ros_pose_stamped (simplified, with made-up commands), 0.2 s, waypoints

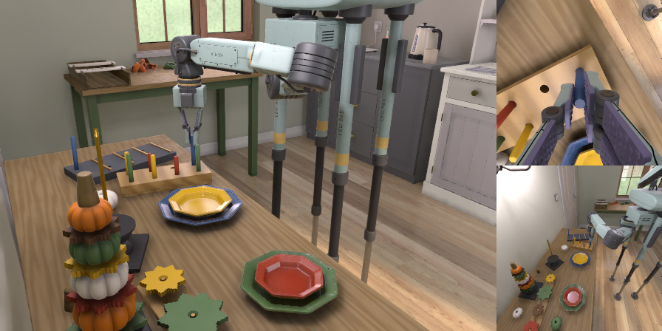R 529 -74 118, 0 0 -100, -70 72 0, 10. Base. Camera 1159 877 499, -61 -69 -38, -75 66 0
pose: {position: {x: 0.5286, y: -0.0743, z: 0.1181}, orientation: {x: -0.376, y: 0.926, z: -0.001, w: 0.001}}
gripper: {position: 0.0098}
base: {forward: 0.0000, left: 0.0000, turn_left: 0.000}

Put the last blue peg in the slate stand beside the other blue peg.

pose: {position: {x: 0.5285, y: -0.0741, z: 0.1172}, orientation: {x: -0.376, y: 0.927, z: 0.000, w: 0.000}}
gripper: {position: 0.0001}
base: {forward: 0.0001, left: 0.0000, turn_left: 0.000}
